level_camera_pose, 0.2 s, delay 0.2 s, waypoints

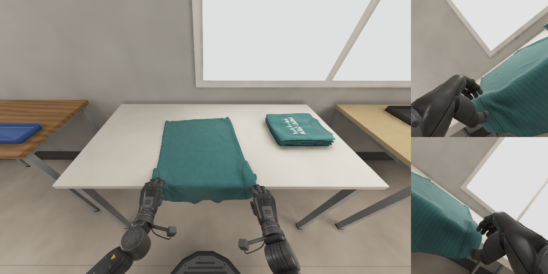R 200 601 272, 0 74 67, -1 -67 74, 40, tips 15 19 124, 21 75 125, 4 74 125, -13 75 122, -27 77 110. L -193 603 306, 0 74 67, 0 67 -74, 41, tips 15 -19 124, 21 -74 125, 4 -74 125, -13 -75 122, -28 -77 109. Base. Head 0 42. Camera 1430, 0 68 73, 100 0 0
R550650318500574567499433574040t500500500i500500500m500500500r500500500l500500500 L452651326500574567500567426041t500500500i500500500m500500500r500500500l500500500 B500500500 E500500

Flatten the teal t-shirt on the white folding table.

R560638319500574567499433574041t500499500m500501500r499499501l500499500 L442640323500574567500567426041i500499500
